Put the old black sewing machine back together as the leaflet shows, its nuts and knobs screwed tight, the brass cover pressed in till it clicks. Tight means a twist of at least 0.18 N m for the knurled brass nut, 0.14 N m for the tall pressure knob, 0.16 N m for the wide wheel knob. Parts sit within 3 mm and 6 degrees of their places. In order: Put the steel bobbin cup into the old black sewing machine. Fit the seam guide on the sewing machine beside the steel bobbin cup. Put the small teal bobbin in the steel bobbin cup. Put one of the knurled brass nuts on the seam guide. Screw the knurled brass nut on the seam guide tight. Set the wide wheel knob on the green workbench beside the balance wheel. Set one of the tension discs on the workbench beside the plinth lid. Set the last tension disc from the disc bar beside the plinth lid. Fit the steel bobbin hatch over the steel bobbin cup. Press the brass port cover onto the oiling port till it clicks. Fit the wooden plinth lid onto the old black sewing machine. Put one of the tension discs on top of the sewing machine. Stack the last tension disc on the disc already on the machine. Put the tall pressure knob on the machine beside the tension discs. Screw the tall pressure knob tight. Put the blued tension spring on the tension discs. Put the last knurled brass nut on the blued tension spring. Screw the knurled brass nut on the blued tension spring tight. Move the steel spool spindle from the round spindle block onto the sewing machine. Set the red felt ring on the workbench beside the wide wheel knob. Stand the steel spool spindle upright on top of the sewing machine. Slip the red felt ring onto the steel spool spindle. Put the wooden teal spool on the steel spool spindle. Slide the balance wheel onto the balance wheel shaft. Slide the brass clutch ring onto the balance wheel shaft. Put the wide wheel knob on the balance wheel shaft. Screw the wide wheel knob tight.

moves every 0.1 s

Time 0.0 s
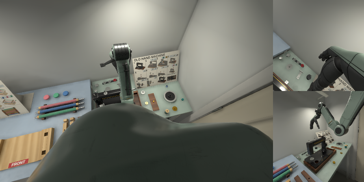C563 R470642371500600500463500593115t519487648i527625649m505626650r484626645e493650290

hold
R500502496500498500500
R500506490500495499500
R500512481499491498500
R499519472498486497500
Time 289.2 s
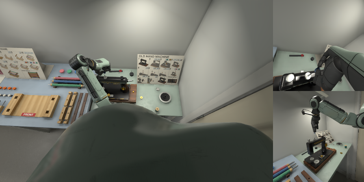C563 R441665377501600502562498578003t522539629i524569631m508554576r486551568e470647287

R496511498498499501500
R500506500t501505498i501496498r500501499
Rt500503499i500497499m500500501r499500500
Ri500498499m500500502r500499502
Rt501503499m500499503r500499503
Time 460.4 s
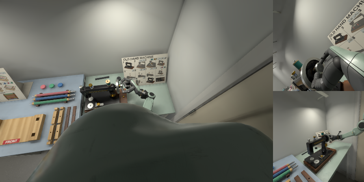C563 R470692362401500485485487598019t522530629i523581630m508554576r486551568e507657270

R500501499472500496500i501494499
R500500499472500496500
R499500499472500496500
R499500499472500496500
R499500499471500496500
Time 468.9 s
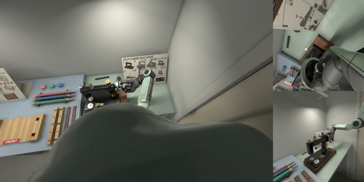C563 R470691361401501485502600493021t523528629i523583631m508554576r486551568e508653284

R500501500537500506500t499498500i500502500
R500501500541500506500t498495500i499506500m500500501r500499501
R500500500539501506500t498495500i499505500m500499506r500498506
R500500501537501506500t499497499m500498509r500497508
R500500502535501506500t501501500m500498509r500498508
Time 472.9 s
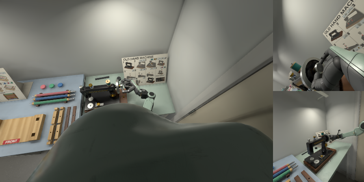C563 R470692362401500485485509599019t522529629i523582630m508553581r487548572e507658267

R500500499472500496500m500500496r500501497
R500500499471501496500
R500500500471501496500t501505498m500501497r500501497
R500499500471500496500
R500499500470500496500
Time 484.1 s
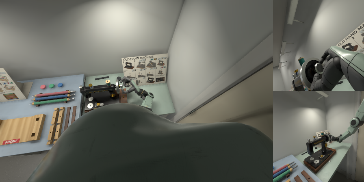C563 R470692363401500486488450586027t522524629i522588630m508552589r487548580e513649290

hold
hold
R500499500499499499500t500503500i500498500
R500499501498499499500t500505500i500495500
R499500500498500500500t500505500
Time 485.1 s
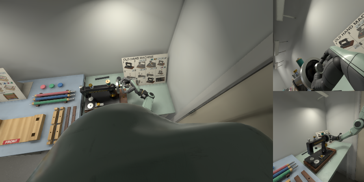C563 R470692363401501484485468594020t522528628i523582630m508552587r487548578e510654281

R500499499480501497500m500500496r500500496
R500500499480501497500t501506499i501494499m500500496r500500497
R501500499480501497500m500500496r500500497
R501500499478500497500m500500496r500501497
R500500499474500497500i501494498m500500496r500501497
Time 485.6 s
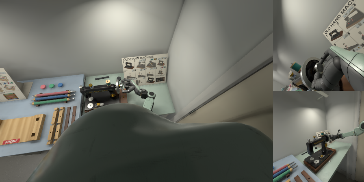C563 R470692362401501485485509598019t522529629i523582631m508553581r487549572e507658267

R500499499472500496500m500500496r500501497
R500499499472501496500
R500500500471501496500m500501497r500501497
R500499500470500496500
R500499500470500496500
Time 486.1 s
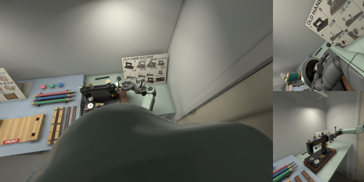C563 R470692362401500486489561578019t522530629i523582631m508553576r486550568e505659263

R500499500469500495500r500501499
R500499500466499495500
R500499500464499495500
R500499500462500495500
R500499500459500494500
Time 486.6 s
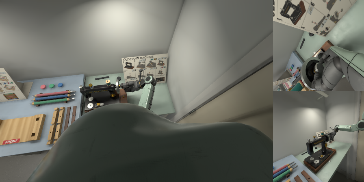C563 R470691362401500487497598522019t522530629i523582630m508554576r486551567e507657273

R500499500456499494500
R500499500468499496500
R500499500487498498500
hold
R500500500
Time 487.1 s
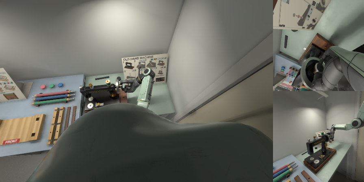C563 R470691361401501485503599485019t522530629i523582631m508554576r486551567e508652286

R500500500500500500500
Rt500502499i500497499
R500500500501500501500t499500500i500500501
R500500500504500501500t500499500i500501500
R500500500508500501500t500499500
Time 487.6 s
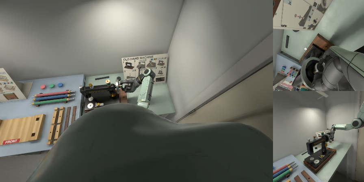C563 R470691361401501485502599489021t522528629i523583631m508554576r486551567e508652286

R500501500519500503500t500499499i500501499
R499501500533500505500t500498500i500502500
R500501500540500506500t499494500i499505499m500500502r500499502
R500501499539500506500t499494500m500499507r500498506
R500501500537500506500t500498500r500499506
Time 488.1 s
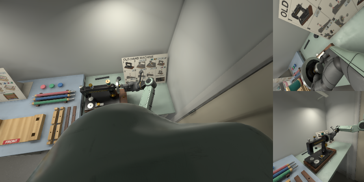C563 R469691362401501484493586550029t521522629i522588630m508553581r487550571e506657271

R500501501535501505500m500500507r500499507
R500501501533501505500t501502500m500500507r500499506
R500500500531501505500m500500506r500499505
R500500500530501505500
R500501501530500505500
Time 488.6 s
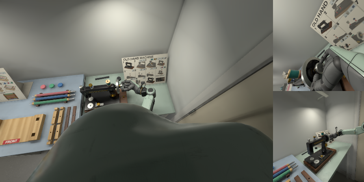C563 R469692362401501485486540591027t522524629i522589630m508552589r487549579e505659263

R500501501529500504500r500500501
R500500501527501504500
R500500501527500504500
R500500500526500504500
R500500500521500503500
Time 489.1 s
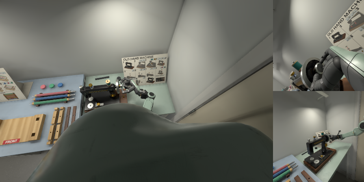C563 R470692362401500486486490598027t522524629i522589630m508553589r487549580e507658269

R500500501516500502500
R499500501515500502500
R499500500514500502500
R500500500514499502500
R500500500514499502500
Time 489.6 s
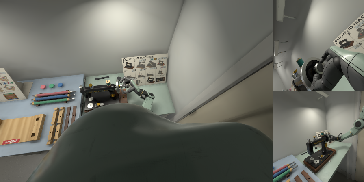C563 R469692363401500486487462591027t522524629i522589630m508553589r487549580e510654280

R500500500514499502500
R500500500511500501500
R500499501505500500500
hold
R499500499500499500500
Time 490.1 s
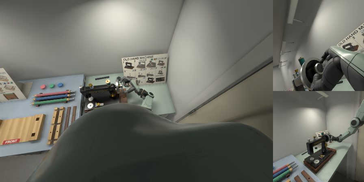C563 R469691363401501486487450586027t522524629i522589630m508553589r487549580e513650290

hold
hold
hold
R501500500t500504500i500497501
R501500500499501500500t500505500i500496501
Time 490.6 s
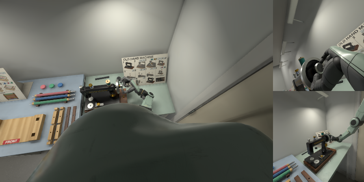C563 R470692363401500485487450586025t522526629i522587631m508553589r487549580e513649291

R501500500497501500500t500505500i501495500
R500500499497500500500t500499500i501495500
R500500500495500499500i501495500
R500500500491500499500t500499499i500499499
R500500499486500498500t501504499i500499499m500500498r500500498
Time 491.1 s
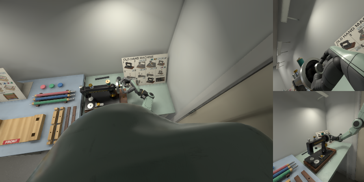C563 R470692363401500485486461591022t522526629i523583630m508553589r487549580e511653283

R500500499482500497500t501506498i501496498m500500496r500500496
R501500499480501497500
R501500499480501498500t501506499i501494498m500500496r500500496
R501500500480501498500m500500496r500500497
R501500500477500497500m500500496r500500497
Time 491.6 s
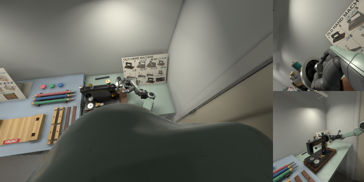C563 R470692362401500485485495599019t522529629i523582630m508553583r487549574e507658269

R501500499474500496500i500494498m500500496r500501497
R500500499472501496500m500500496r500501497
R500500500472501496500
R501500500471500496500t500505498m500501497r500501497
R501500500470500496500
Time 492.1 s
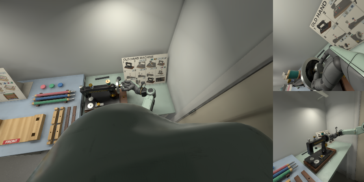C563 R470692362401500486488552585019t522529629i523582630m508553577r487550569e505659263

R500500500469500496500
R501500500469500496500r500501499
R501499500466500496500
R500499500464499495500
R500500500462499495500
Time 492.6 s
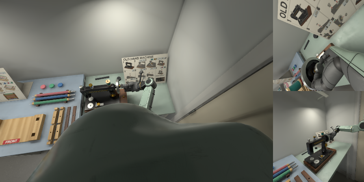C563 R470691362401500486494590543019t522530629i523582630m508554576r486551568e506658270

R501499500459499495500
R501499500456499494500
R501499500468499495500
R501500500486499498500
hold
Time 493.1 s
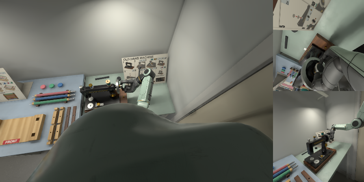C563 R470691361401501487503599485019t522529629i523582630m508554576r486551568e508652286

hold
R500500500500500500500
hold
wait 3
R500500500500500500500
hold
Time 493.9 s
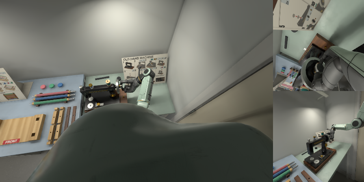C563 R469691362401501487503599485019t522530629i523582630m508554576r486551568e508652286

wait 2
R501500500501499501500t500503499i501496499
R501500500502499502500t500501500i500499500
R501501500505500501500t500499500i500501500
R500501500510500501500
R500501500523500504500t500499499i500501499
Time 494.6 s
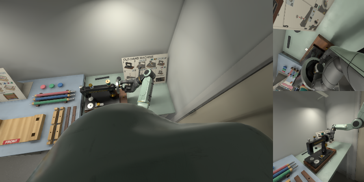C563 R470691362401501486502600493021t523528629i523583631m508554576r486551568e508653284

R500501500536500506500t500499499
R500501499540500506500t499496500i500504500
R500501499539500505500t498495500i499505500m500499505r500498505
R500501500537501505500t499496500m500500507r500499506
R500501501534501505500t500499500m500500507r500499506
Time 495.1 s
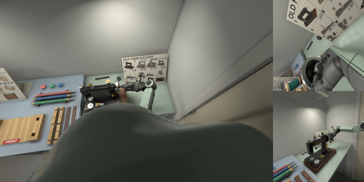C563 R470692362401501485491580559029t521523629i522588630m508553581r487550572e506658267

R500501501532501505500t501501500m500500507r500499506
R500500501530501505500m500499506r500499505
R500500500529501505500t500501500r500499504
R500501500529500504500
R500500501528500504500m500500501
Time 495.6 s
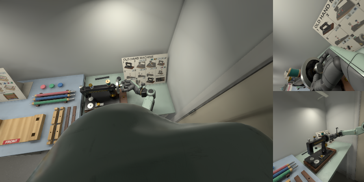C563 R470692362401500485486533593027t522524629i522589630m508552589r487548579e505659263

R500500501528501504500
R500500500528501504500
R500500500525500504500
R500500501519500503500
R500500501515500502500
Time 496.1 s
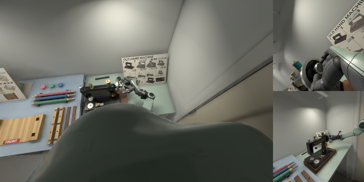C563 R470692363401500486486485598027t522524629i522589630m508552589r487548579e508657272

R499500500514500501500
R499500500514499501500
R500499500514499502500
R500500501514500502500
R500501501514500502500
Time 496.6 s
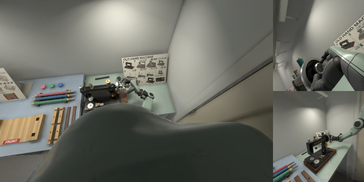C563 R469692363401500486487458590027t522524629i522589630m508552589r487548579e511653283

R500500500510499501500
R500499500505499500500
hold
hold
hold
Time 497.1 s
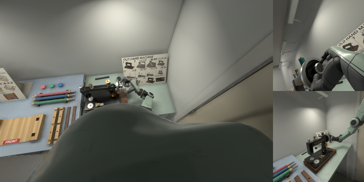C563 R469692363401500486487450585027t522524629i522589630m508552589r487548579e513649290

R500500500498500500500t500504500i500497500
R500500500497500500500t500505500i500495500
R499500499497500500500t500505500
R500500499497500500500t500499500i500495500
R500500500495500499500i500499500
